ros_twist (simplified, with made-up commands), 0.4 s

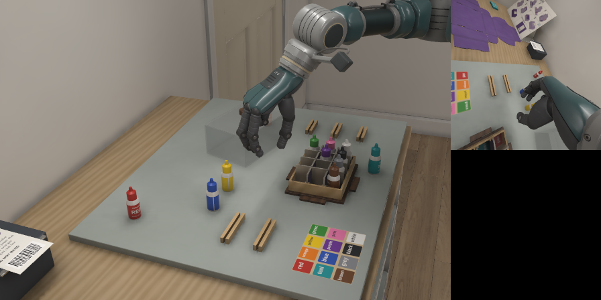R 502 -100 140, 0 1 -100, 70 72 1, 33, tips 14 23 124, 24 71 126, 6 71 125, -10 41 65, -22 39 60. Base. Camera 222 691 596, 37 -79 -48, -92 -40 -5

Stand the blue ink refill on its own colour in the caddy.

twist: {linear: {x: 0.183, y: 0.108, z: -0.048}, angular: {x: -0.02, y: 0.02, z: 0.00}}
gripper: {position: 0.033}
thumb: {thumb_x: 0.000, thumb_y: 0.000, thumb_z: 0.000}
index: {index_x: 0.000, index_y: 0.000, index_z: 0.000}
middle: {middle_x: 0.000, middle_y: 0.000, middle_z: 0.000}
ring: {ring_x: 0.000, ring_y: -0.002, ring_z: 0.002}
little: {little_x: 0.000, little_y: 0.000, little_z: 0.000}
cmd_vel: {linear: {x: 0.000, y: 0.000}, angular: {z: 0.000}}
